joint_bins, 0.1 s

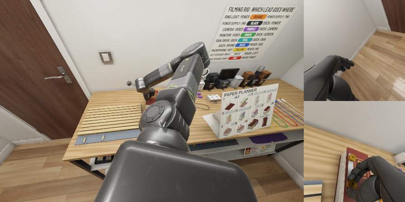R joints 57 111 -92 113 -131 69 -57, 172 -647 87, 1 0 -100, -18 -98 -1, 16, tips 14 31 124, 24 62 125, 6 64 125, -10 40 61, -21 39 55. L joints 29 119 20 117 120 -85 33, 271 340 515, 0 0 -100, -100 0 0, 96, tips 15 12 123, 21 -106 124, 4 -106 125, -13 -107 122, -28 -104 102. Torso joints 347. Base. Head -77 44. Camera 10 -81 623, 16 -70 -69, -97 -22 1

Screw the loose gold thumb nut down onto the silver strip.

130 118 133 114 147 149 151 4 128 128 128 128 128 128 128 128 128 128 128 128 128 128 128 128 128 128 128 128 128 128 255 128 128 128 128 128 128 128 128 128 128 128 128 128 128 128 128 128 128 128 128 128
